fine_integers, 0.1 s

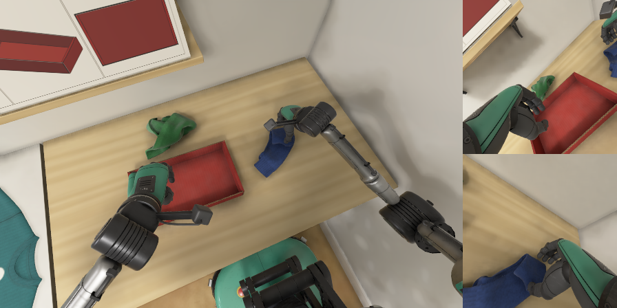R 546 -185 51, -11 1 -99, 96 -26 -11, 54, tips 15 13 125, 21 82 126, 4 82 125, -12 83 121, -28 84 109. L 467 192 178, 7 -2 -100, -97 21 -8, 18, tips 15 -30 124, 21 -63 125, 4 -63 125, -13 -64 122, -28 -66 109. Base. Camera 300 103 676, 35 -14 -93, -38 -93 0
54620,-18537,5082,-24336,-18586,1272,5379,1516,1326,12460,2094,8221,12580,388,8188,12548,-1229,8293,12142,-2795,8448,10893,46694,19156,17825,-19419,24071,-922,1818,1494,-3022,12421,2112,-6345,12535,390,-6333,12516,-1283,-6393,12164,-2767,-6589,10915,0,0,0

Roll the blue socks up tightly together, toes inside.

54654,-18509,3735,-24005,-18747,1422,5553,1526,1120,12459,2098,8168,12579,387,8277,12548,-1231,8273,12140,-2795,8453,10891,46691,19161,17826,-19420,24072,-920,1812,1553,-3006,12424,2109,-6342,12536,453,-6389,12478,-1278,-6328,12125,-2759,-6629,10951,-2,-8,1
